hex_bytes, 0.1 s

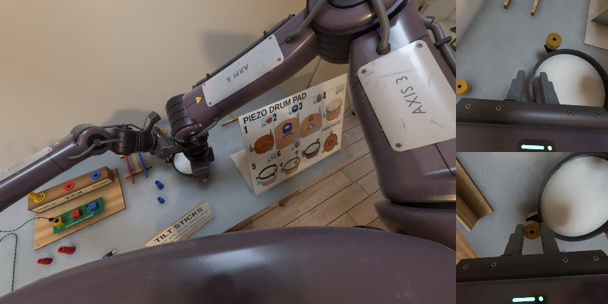R -85 542 264, 1 100 0, -27 0 96, 26. L -180 553 391, 53 70 47, 66 0 -75, 24. Base. Camera 1426, 0 85 53, 100 0 0

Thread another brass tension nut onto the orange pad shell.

801804824800800800D087EB7FE814800800800C93800800800
